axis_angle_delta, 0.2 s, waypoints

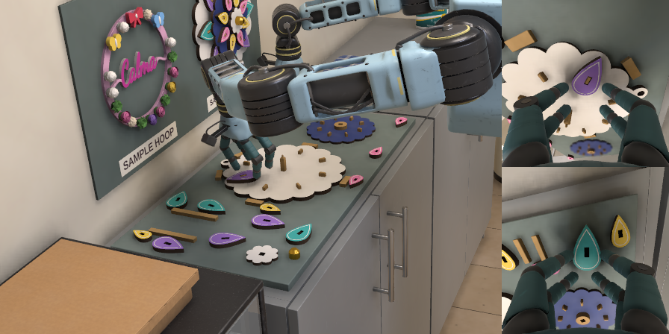R 582 -275 39, 0 0 -100, -18 -98 0, 35, tips 19 -23 131, 19 28 131, -19 17 130, -19 -19 130. L 529 43 52, -9 -21 -97, 94 -35 -1, 45, tips 18 30 131, 19 -31 131, -19 -30 130, -19 30 130. Base. Camera -178 1299 747, 44 -78 -44, -89 -45 -9

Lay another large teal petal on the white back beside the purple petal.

right position: -0.8 1.5 1.9; rotation: 0.01 0.01 -1.00 5.0; gripper: 2.0; thumb: 0.0 0.4 -0.1; index: 0.0 -0.6 -0.1; middle: 0.0 0.1 0.0; ring: 0.0 -0.1 0.0
left position: 1.0 1.4 1.5; rotation: -0.24 0.29 0.93 6.8; gripper: 4.5; thumb: 0.0 0.1 0.0; index: 0.0 0.0 0.0; middle: 0.0 -0.2 0.1; ring: 0.0 0.1 0.0
base: 0.0 -0.1 0.0
